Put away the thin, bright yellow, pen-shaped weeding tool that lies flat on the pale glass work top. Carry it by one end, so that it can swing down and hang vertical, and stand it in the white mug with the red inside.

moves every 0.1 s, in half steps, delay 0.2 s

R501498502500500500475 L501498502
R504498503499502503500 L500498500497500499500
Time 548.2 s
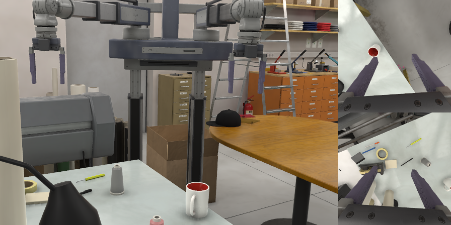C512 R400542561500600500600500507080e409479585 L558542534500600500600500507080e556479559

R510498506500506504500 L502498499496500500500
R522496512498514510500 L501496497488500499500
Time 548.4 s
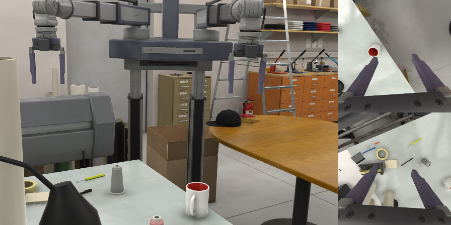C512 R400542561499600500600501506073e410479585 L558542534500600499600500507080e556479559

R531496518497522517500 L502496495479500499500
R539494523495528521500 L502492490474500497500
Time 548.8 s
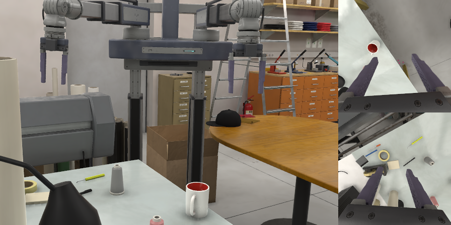C512 R406542564490599499599510493055e420479588 L558541532501599488600500507080e556479565

R539486523487530522500 L502484490472500498500
R537484524484530522500 L502480490471500497500
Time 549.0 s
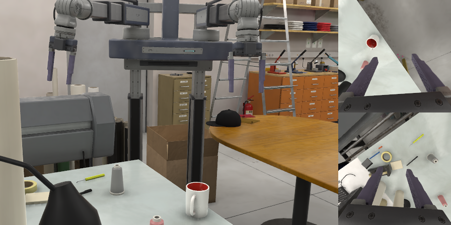C512 R410540567479598497596519480055e428479592 L558540531502597476600500507080e555479570

R537482524481528521500 L500478491471500497500
R537480524480526519500 L499474494472500498500
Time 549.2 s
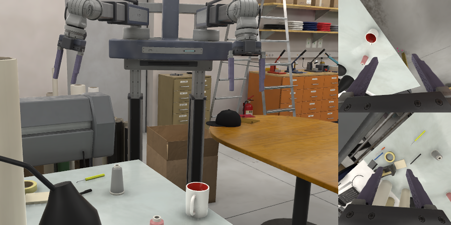C512 R413539568474596495593524471055e435479596 L558539530502595469600500507080e555479574

R537478524478526518500 L502472495472500498500
R535476525476526519500 L503470496470500499500
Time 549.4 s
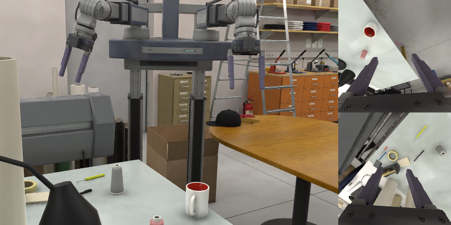C512 R417538570466594491588528462055e442479601 L558537529503592461600500507080e555479579

R534476523473524518500 L501468497470500497500
R534474523471524514500 L501464497471500497500
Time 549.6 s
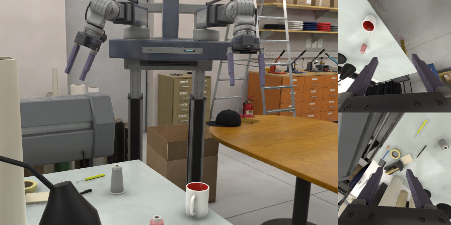C512 R420536573459590487582530451055e449479606 L558534529503588452600500507080e555479584

R534472523469522514500 L500462500471500497500
R532468524468520512500 L500460500472500498500
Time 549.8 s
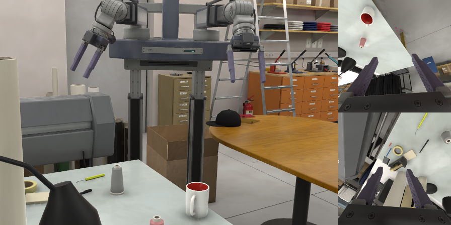C512 R424533575453586482576529442055e455479611 L558531528504582443600500507080e554479589

R531466522467518510500 L500458504472500498500
R531466522466516508500 L500456504472500498500
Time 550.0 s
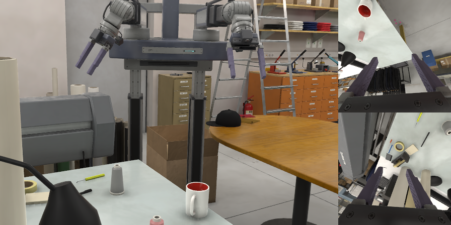C512 R427530577448582476570526434055e460479617 L558527528504577436600500507080e554479594

R533466521463516507500 L499452507471500497500
R534464523464514505500 L500452509471500497500
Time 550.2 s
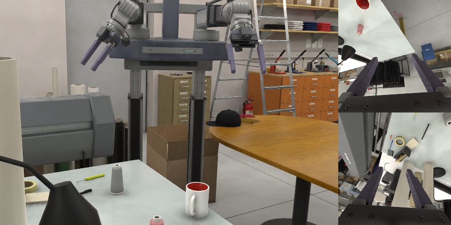C512 R431526579443576469565518426055e464479622 L558522529505569427600500507080e554479598

R531464522464512505500 L499452512472500498500
R525468519470508502500 L498458510477500498500
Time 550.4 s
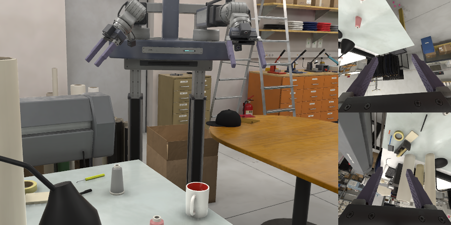C512 R434524581440572464561512422055e469479628 L558519530505563423600500507080e553479603

R517478512479506502500 L499470507484500499500
R510488506489504501500 L500482504490500498500
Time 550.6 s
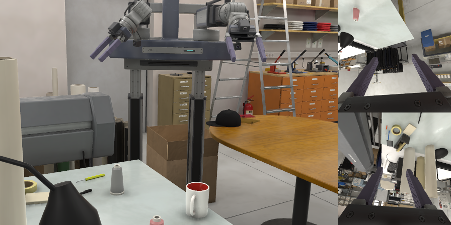C512 R437521583438567458559504419055e472479634 L558514531505557418600500507080e553479607

R504494503496502500500 L501492502496500500500
hold
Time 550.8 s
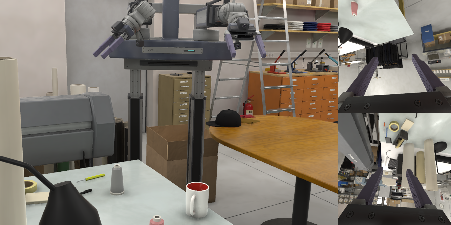C512 R438519584437565456557501418055e473479636 L558512531506554416600500507080e553479609

R500500500
hold
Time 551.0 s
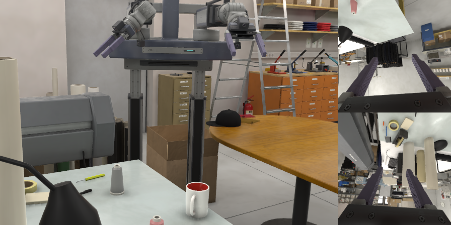C512 R438519584437565456557500418055e473479636 L558512531506553415600500507080e553479609

hold
R500502500 L498502501
R500508500e501512502 L498510501e498512501
R501518502e501520502 L500518500e500520500
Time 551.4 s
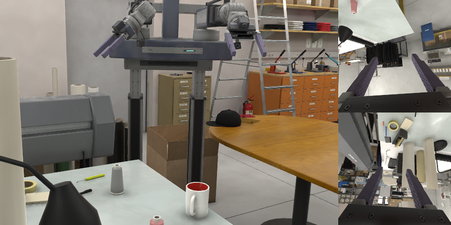C512 R438520584437565456557500418055e473479636 L558512531506553415600500507080e553479609

R501526502e501528502 L500526500e500528500
R500532500e499534503 L500532500e500534500
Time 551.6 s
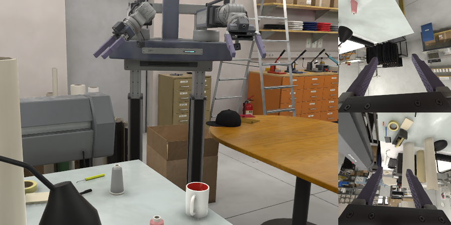C512 R438521584437564456557500418055e473481636 L558514531506553415600500507080e553481609

R500540500e498540501 L501540502e500540500
R500546500e498546501 L501546502e500546500
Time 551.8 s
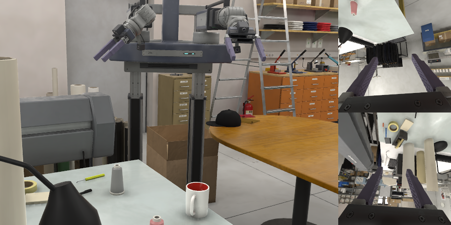C512 R438524584437564456557500418055e473484636 L558517531506553415600500507080e553484609

R500552500e497548499 L500554500e501548497
R500558500e496550497 L500560500e500550496
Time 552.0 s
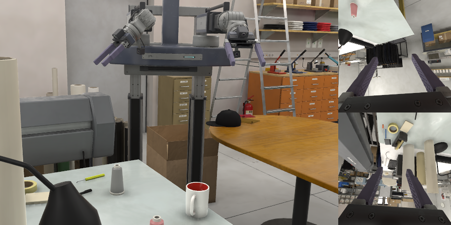C512 R438529584437564456557500418055e473488636 L558522531506553415600500507080e553488609

R498560501e495548498 L500560500e500548496
R498558501e497548499 L500556500e499548498
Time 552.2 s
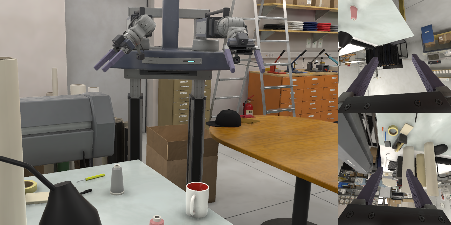C512 R438534584438565456557500418055e473494635 L558527531505554416600500507080e553494609

R501552502e498548501 L498552501e500548500
R501552502e500548500 L498552501e500548500
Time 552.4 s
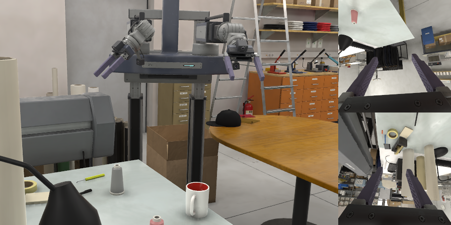C512 R438540584438566457557500418055e472499635 L558533531505555416600500507080e553499608

R501552502e500548500 L501552502e500548500
R500552500e498548501 L501552502e500548500
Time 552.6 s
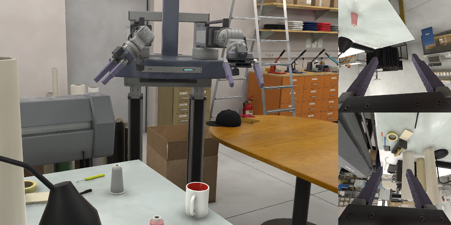C512 R438545584438566457557500418055e473504635 L558538531505554416600500507080e553504608

R500552500e500548500 L500552500e500548500
R500552500e500548500 L500552500e499548498
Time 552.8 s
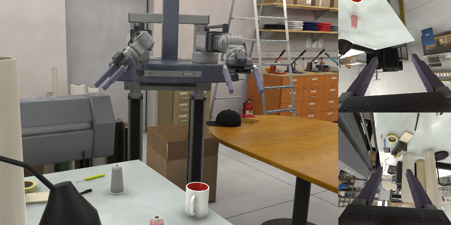C512 R438551584438566457557500418055e473508635 L558544531505554416600500507080e553508609

R500552500e498548501 L500552500e499548498
R500554500e498548501 L501554502e500548500
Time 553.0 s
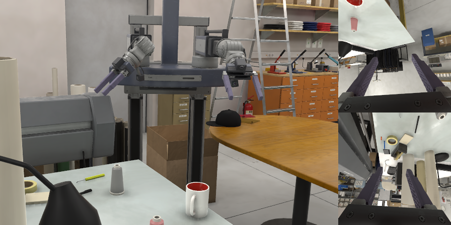C512 R438556584438566457557500418055e473514635 L558549531505554416600500507080e553514608

R500554500e498548501 L500554500e500548500
R500554500e498548501 L500554500e499548498
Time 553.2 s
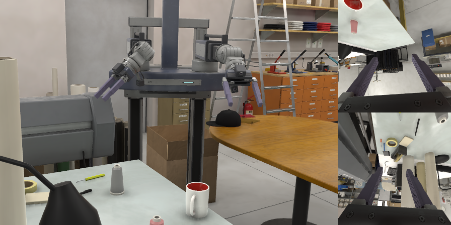C512 R438560584438566457557500418055e473519635 L558553531506554416600500507080e553519609

R500554500e498548501 L500554500e499548498
R499552503e499548503 L499552503e500548500
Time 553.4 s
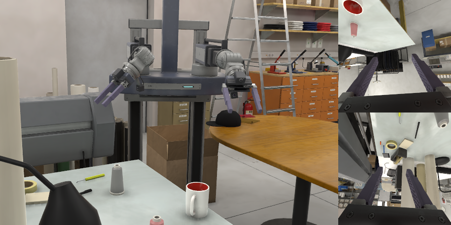C512 R438565584438566457557500418055e473524635 L558558531505555416600500507080e553524608

R499552503e499548503 L498552501e500548500
R500552500e498548501 L500552500e500548500
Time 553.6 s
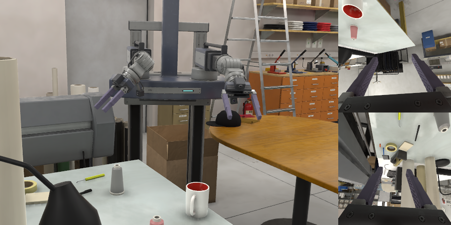C512 R438570584438566457557500418055e473529635 L558563531505555416600500507080e553529608

R500552500e500548500 L500552500e499548498
R500552500e500548500 L501552502e500548500
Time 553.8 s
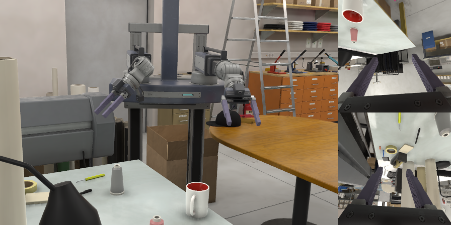C512 R438575584438566457557500418055e473534636 L558568531505554416600500507080e553534608

R500554500e498548501 L500554500e500548500
R500554500e500548500 L500552500e499548498
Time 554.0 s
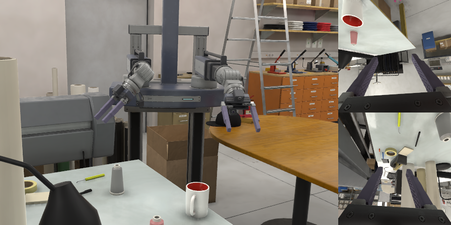C512 R438580584438566457557500418055e473539636 L558573531505554416600500507080e553539609

R500552500e500548500 L500552500e500548500
R501552502e499548503 L501552502e500548500
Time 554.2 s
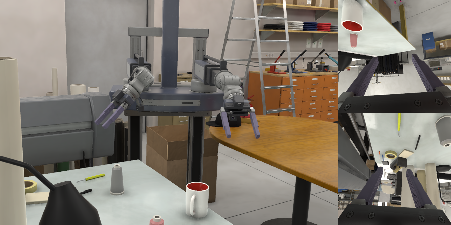C512 R438585584438566457557500418055e473544635 L558578531505555416600500507080e553544608

R501552502e501548502 L500552500e500548500
R500554500e498548501 L500554500e499548498
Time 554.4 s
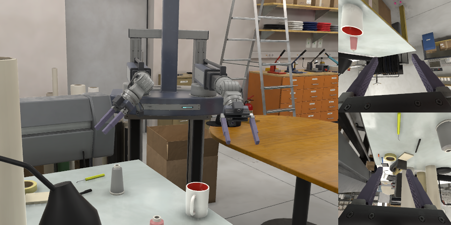C512 R438591584438566457557500418055e473549635 L558584531505554416600500507080e553549609

R500554500e497548499 L500554500e499548498
R500552500e498548501 L500552500e500548500
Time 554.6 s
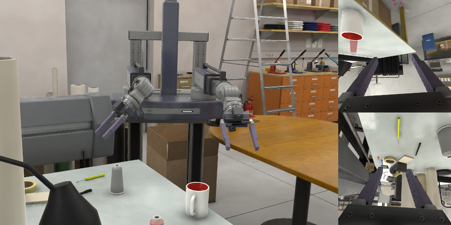C512 R438595584438566457557500418055e473554635 L558588531505554416600500507080e553554608

R500552500e498548501 L500552500e500548500
R500552500e500548500 L498550501e500548500
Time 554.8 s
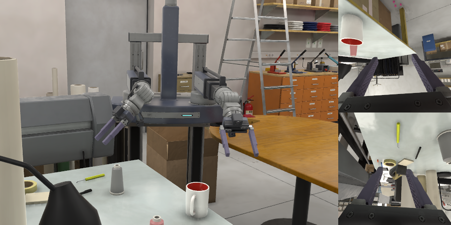C512 R438601584438566457557500418055e473559635 L558594531505554416600500507080e553559608

R500548500e501548502 L499546503e499548503
R500540500e503548505 L501540502e500548504
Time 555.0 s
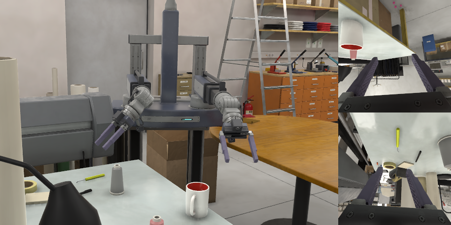C512 R438605584438566457557500418055e473564635 L558598531505554416600500507080e553564608

R501530502e502538504 L500532500e501538502
R501522502e502526504 L500522500e500526500
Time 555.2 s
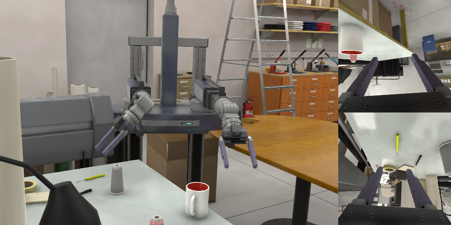C512 R438609584438565456557500418055e473568636 L558602531506553416600500507080e553568609

R500512500e499514503 L500512500e500514500
hold
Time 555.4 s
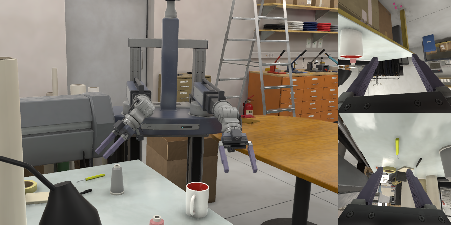C512 R438612584437564456557500418055e473571636 L558605531506553415600500507080e553571609

hold
hold
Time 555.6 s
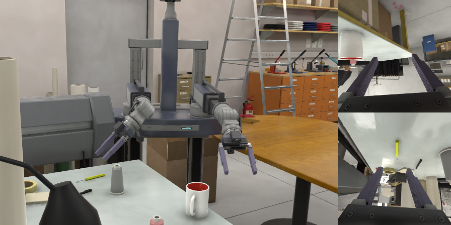C512 R438612584437564456557500418055e473572636 L558605531506553415600500507080e553572609

R499502503 L500502500
R499516503e499518503 L500516500e500518500
R500532500e499534503 L498532501e500534500
R500548500e499544498 L498548501e499544498
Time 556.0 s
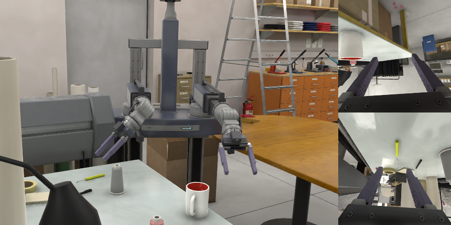C512 R438613584437564456557500418055e473573636 L558606531506553415600500507080e553573609

R500552500e497548499 L500554500e499548498
R500550500e498550501 L500550500e500550500
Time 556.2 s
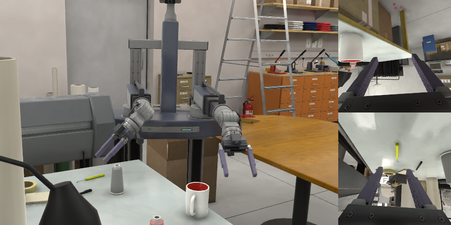C512 R438618584437565456557500418055e473577636 L558611531505553416600500507080e553577609

R500538500e501542502 L500538500e501542502
R500520500e501524502 Le499524503
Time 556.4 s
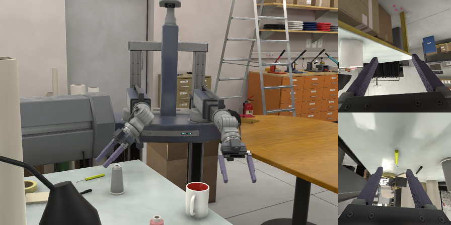C512 R438622584438565456557500418055e473583636 L558615531506554416600500507080e553583609

hold
hold
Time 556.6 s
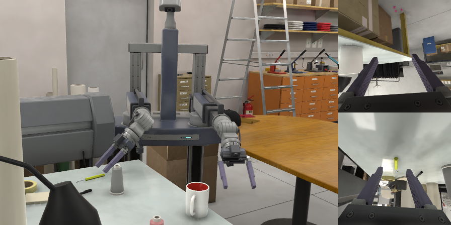C512 R438626584437564456557500418055e473586636 L558619531506553415600500507080e553586609

L501498502
hold
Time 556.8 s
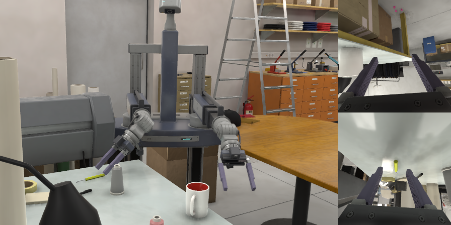C512 R438626584437564456557500418055e473585636 L558619531506553415600500507080e553585609

hold
R501514497505500493460
R502528495511500486460
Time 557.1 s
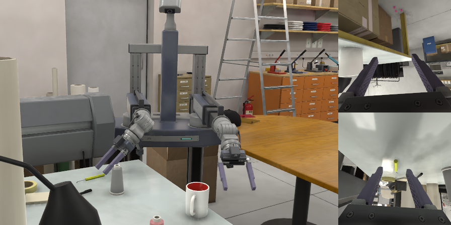C512 R438626584437564456557500418055e473585636 L558619531506553415600500507080e553585609

R500524496509500487460
R500510500504500494460
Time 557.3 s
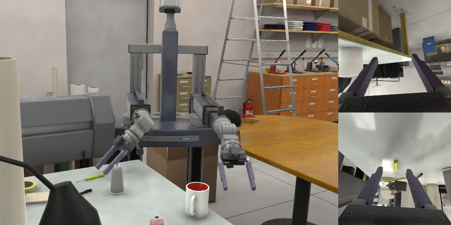C512 R438628583439567458557500418055e472585634 L558619531506553415600500507080e553585609

R501500502502500499460
R502498499500500500465
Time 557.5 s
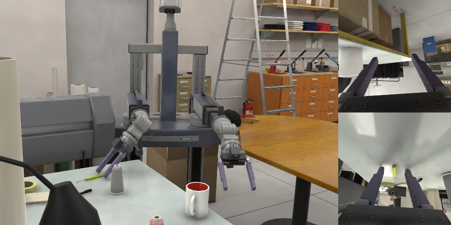C512 R438630583442571459557500418040e471585633 L558619531506553415600500507080e553585609

R500498500
hold
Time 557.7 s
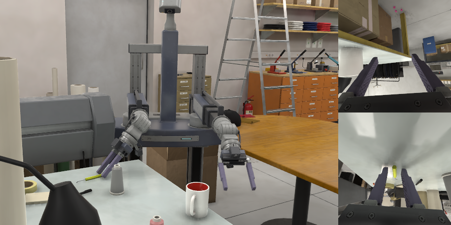C512 R438630583442571460557500418022e471585633 L558619531506553415600500507080e553585609

hold
hold
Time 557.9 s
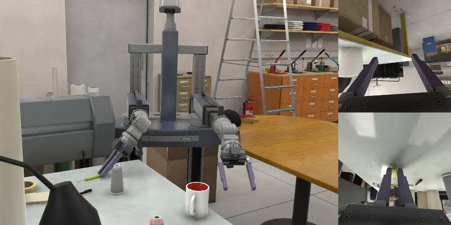C512 R438630583442571459557500418009e471585633 L558619531506553415600500507080e553585609

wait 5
R500496500 L500496500
R500488500e502490499 L500488500e500490500
R500476500e502478499 L500476500e500478500
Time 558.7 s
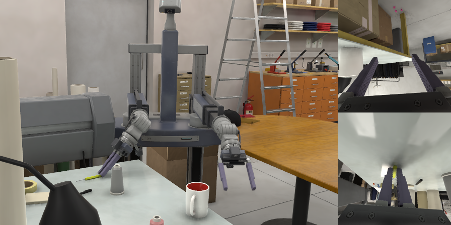C512 R438630583442571459557500418009e471585633 L558619531506553415600500507080e553585609

R500464500e500466500 L500464500e500466500
R500452500e503458501 L500452500e499458503
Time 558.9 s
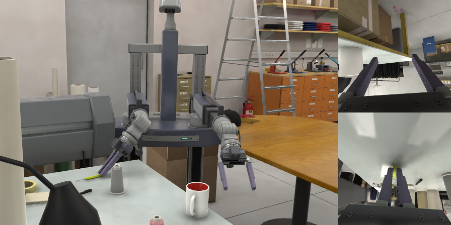C512 R438629583442571459557500418009e471584633 L558618531506553415600500507080e553584609

R500442500e504452503 L500442500e499452503
R500436500e504450504 L500436500e498450505
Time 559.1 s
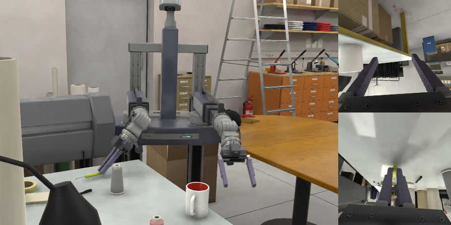C512 R438624583442571459557500418009e471579633 L558613531506553415600500507080e553579609

R501438502e504452503 L499440503e500452504
R498440501e504452503 L498442501e499452503
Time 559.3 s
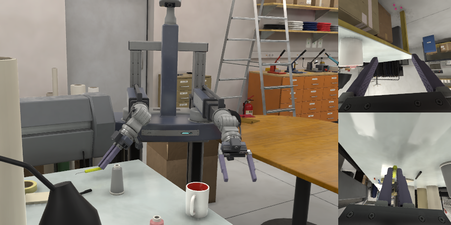C512 R438620583442570459557500418009e471574633 L558608531506552415600500507080e553574609

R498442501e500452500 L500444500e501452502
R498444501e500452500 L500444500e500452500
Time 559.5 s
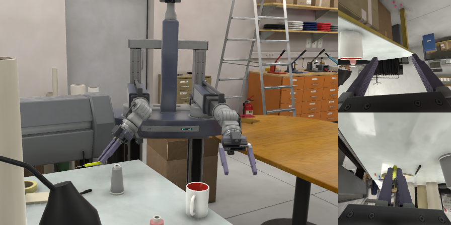C512 R438613583441569459557500418009e471569634 L558602531506552414600500507080e553569610

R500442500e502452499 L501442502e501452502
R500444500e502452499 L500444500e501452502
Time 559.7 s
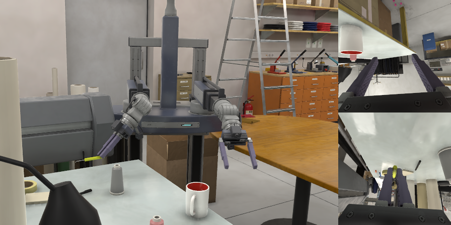C512 R438609583441569459557500418009e471564634 L558598531506551414600500507080e553564610

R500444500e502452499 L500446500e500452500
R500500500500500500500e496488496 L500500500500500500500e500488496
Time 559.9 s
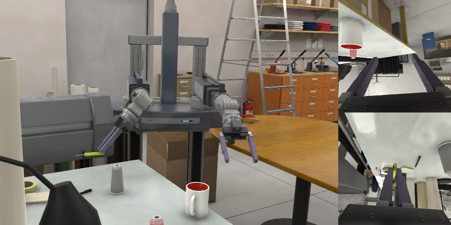C512 R438604583441569459557500418000e471559634 L558593531506551414600500507080e553559610

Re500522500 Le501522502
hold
